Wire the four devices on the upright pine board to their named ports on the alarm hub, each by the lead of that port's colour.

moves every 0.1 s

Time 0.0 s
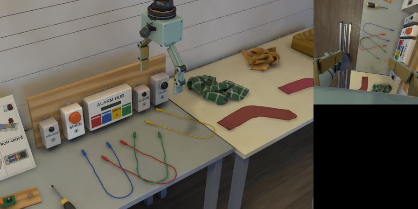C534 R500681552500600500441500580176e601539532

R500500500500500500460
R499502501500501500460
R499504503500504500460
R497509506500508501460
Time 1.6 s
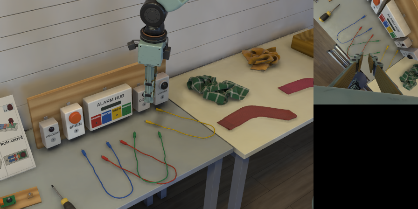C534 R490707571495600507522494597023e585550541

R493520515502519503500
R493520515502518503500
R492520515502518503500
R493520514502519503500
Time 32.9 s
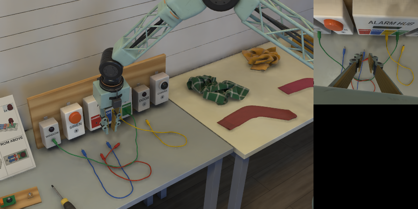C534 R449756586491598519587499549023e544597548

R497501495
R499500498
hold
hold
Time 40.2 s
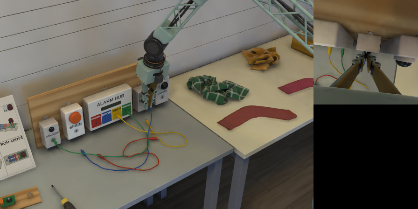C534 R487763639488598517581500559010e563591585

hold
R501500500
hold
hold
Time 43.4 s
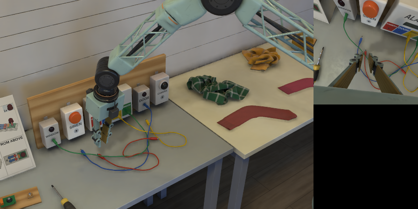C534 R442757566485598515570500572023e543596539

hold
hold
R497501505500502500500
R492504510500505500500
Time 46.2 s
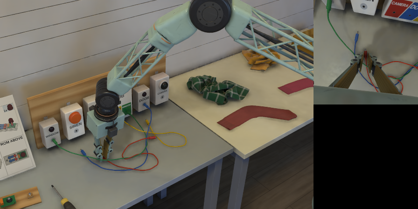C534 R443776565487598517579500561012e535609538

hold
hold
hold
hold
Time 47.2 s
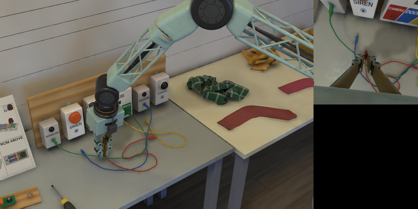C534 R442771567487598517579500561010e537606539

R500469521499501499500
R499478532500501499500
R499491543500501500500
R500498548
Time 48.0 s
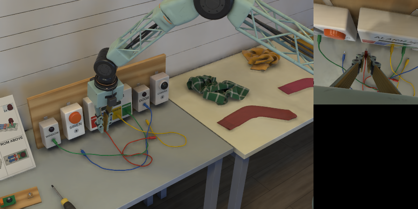C534 R441762594488598516581500559010e541607556

R496501506
R497499503
R499500501
hold
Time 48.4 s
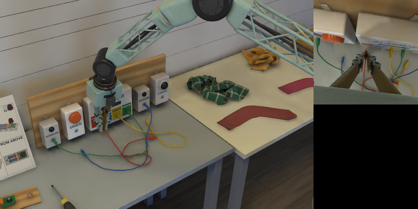C534 R439762597487598517581500559010e540608556

hold
R497500504500502500500
R495500507500503500500
R495501508
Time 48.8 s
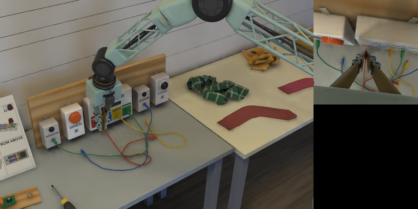C534 R438762598488598518582500557010e540609557

R496501507500501500500
R495501507
R495501507
R494500509
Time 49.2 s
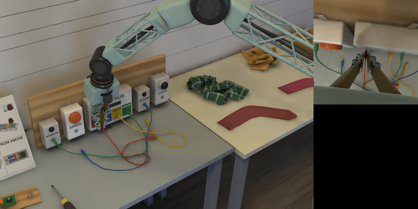C534 R437763600489598517583500556010e539612558

R492500511
R493501509
R494501507
hold
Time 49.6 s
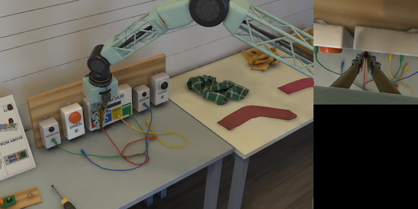C534 R436762602490598516583499556010e538614559

hold
R497501503
R499501500
R500501499
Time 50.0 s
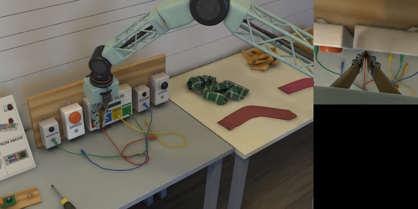C534 R436763602488598518583500556010e538613559

R501501499
hold
hold
R501500500500500500513
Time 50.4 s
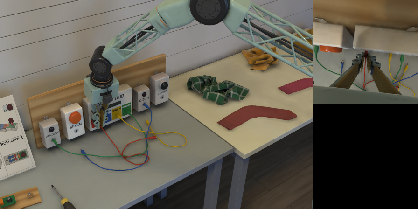C534 R436763602488598518583500556010e539612559

R500500500
hold
R501498500
R503495497
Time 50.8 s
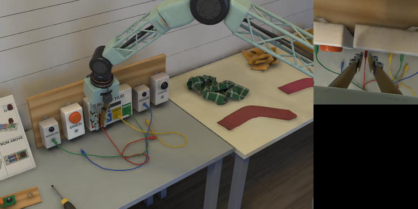C534 R436762601488598518582500557023e539612559

R504491493
R505485487
R505481480
R496485472
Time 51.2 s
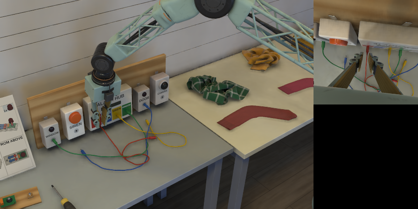C534 R438755595487597518582501557023e541605555

R485494465499501499500
R476503461
R473505460500501499500
R476503465
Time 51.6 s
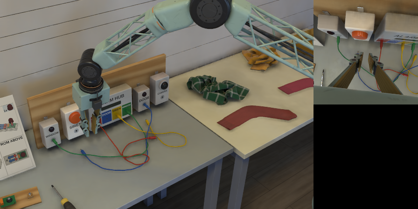C534 R428756579489598518583500555023e537609546

R481504471500501500500
R487502481
R492501488
R497501495
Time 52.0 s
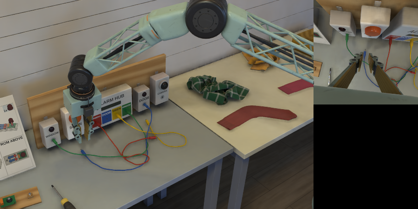C534 R423757571489598518584499555023e533615540

R499501498
hold
hold
R500500500
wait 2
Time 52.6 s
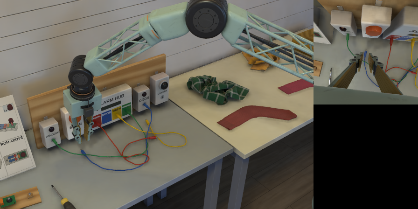C534 R423757571489598518584500555023e533614540

R501502505
R502506509
R502518510
R501528507
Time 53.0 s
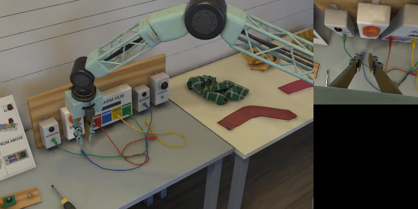C534 R424762574489598517584500555023e533616541

R500532503
R500528499
R499517492
R498508488
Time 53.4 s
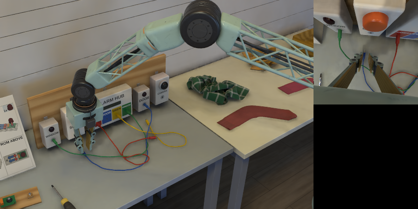C534 R423772573489598517584500555023e530623542

R498503491
R499503497
R500505500
R500506500
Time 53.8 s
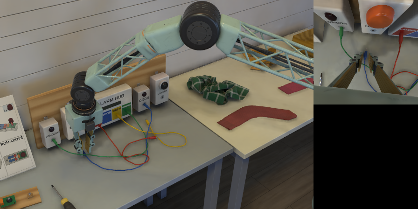C534 R423773571489598518584500555023e529624540

R500508500
R500508500
R500505500
hold
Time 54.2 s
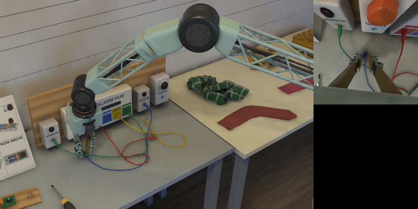C534 R423776571489598518584500555023e529626540

hold
R500500500500500500477
R500501500
hold
hold
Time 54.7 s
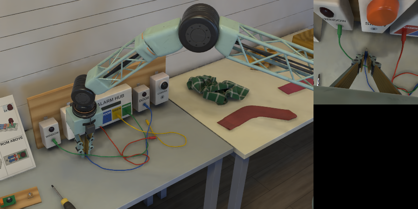C534 R423776571489598518584500555011e529626540

hold
hold
hold
hold
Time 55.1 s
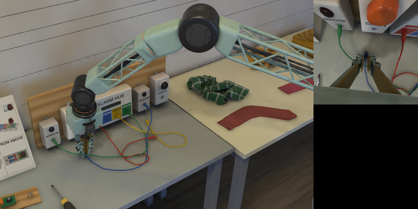C534 R423776571489598518584500555010e529626540

R503497502
R507491505
R508478507
R507467508
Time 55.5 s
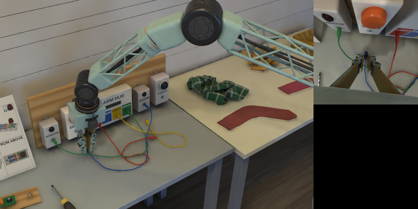C534 R425772573488598518584501555010e531621541

R509461509499499499500
R512461513
R519472520500499499500
R526486526500499499500
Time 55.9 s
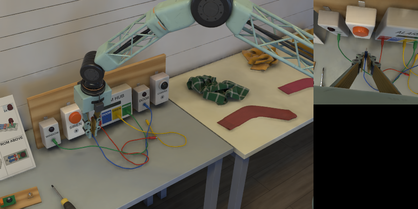C534 R431757578487598517583501556010e537608544

R533497532500499499500
R536500535500499499500
R536502536500499499500
R532504534500499498500
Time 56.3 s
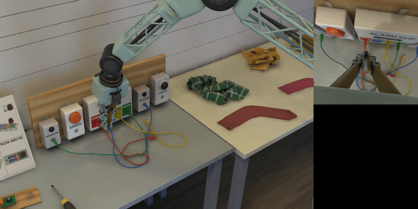C534 R447757595486598517581501558010e544599554

R521509530500499498500
R508514525
R499514517
R497509509
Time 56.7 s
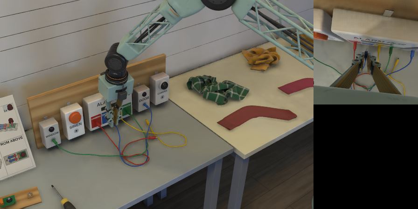C534 R450762604488598516581500559010e545601561

R497505504
hold
R499501501
hold
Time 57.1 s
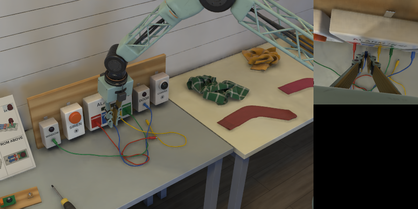C534 R450763605488598517581500559010e545603562

R500500500
hold
hold
hold
R499500503
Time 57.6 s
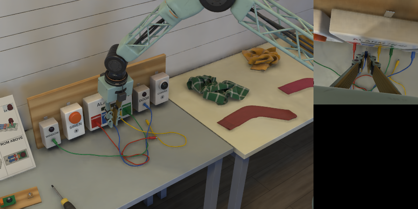C534 R450763605488598517581500559010e545603562

R497500505500501500500
R496500506
R496500506
R495501507
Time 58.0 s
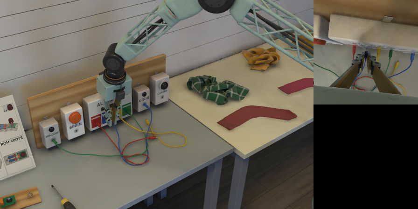C534 R448762607488598517582500558010e544604563

R494501509
R492501511
R492501510
R493501509
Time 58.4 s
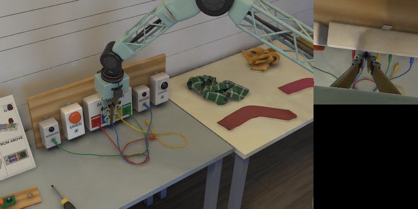C534 R446763610489598516582499558010e543608565

hold
R494501507
hold
hold
R497501503
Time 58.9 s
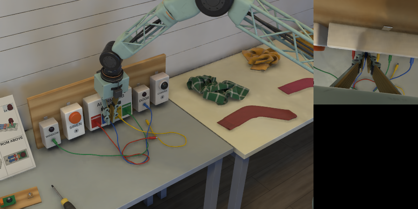C534 R446763610489598516582499558010e543608565

R499501500
R500500500
R501500500
R501500500
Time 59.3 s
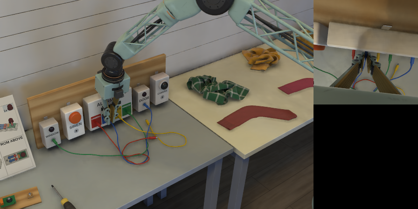C534 R446763610488598517581500558010e544606565

hold
hold
R501500500500500500513
hold
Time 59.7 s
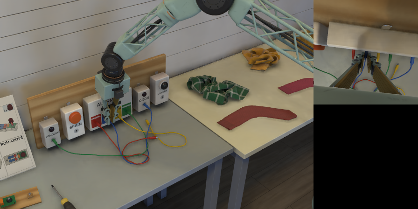C534 R446763610488598517581500558012e544606564

R500499500
R500498499
R502494496
R505490493
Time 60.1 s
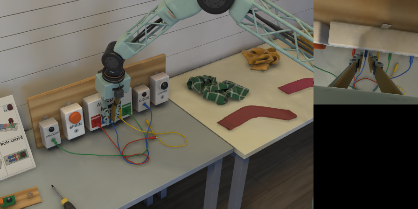C534 R447761609488598517581500558023e544605564

R509483489500501500500
R513481486499504499500
R513485489499508499500
R512494494499512499500
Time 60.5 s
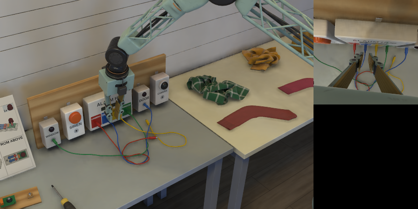C534 R452754604489598518586501551023e547597560

R512500497499516499500
R513500497499518500500
R513500497499519500500
R513501497499519499500
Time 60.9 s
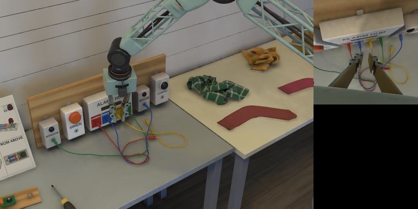C534 R457754603493598519596502527023e548595559

R513502497499519499500
R514502497499519499500
R513501498499519500500
R513501497499519500500
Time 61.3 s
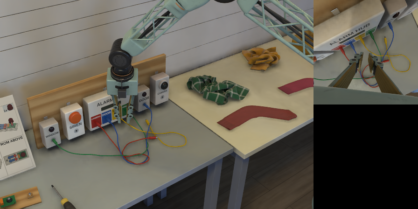C534 R463755602498598519600502498023e549594558

R513501497499519499500
R513501497499518499500
R513501497499518499500
R514500497499519500500
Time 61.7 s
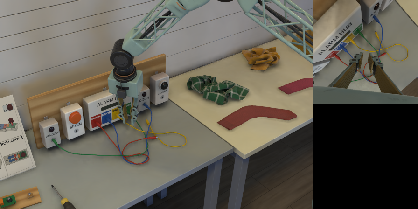C534 R469756600503598517596502471023e549593558

R513501497499519500500
R513501497499519500500
R513501497499519499500
R514501497499518499500
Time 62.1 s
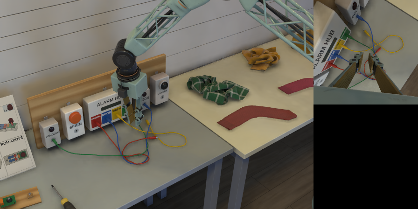C534 R474756599507599515583502445023e550592559

R514501498499518500500
R514501498499519500500
R513501497498519500500
R512501497498519499500
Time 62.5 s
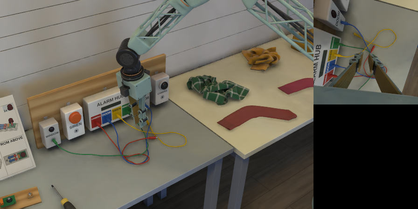C534 R479756598510599511567502426023e552591560

R513501497499518499500
R513501497499518500500
R512501497499517500500
R510500498499515500500
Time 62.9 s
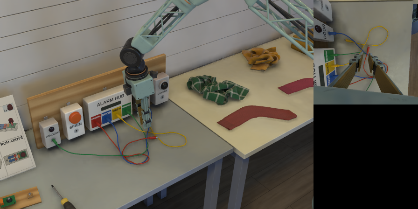C534 R485757597512599507543501410023e553590562

R507500498499510499500
R505500499499506499500
R502501500499503500500
R501500500
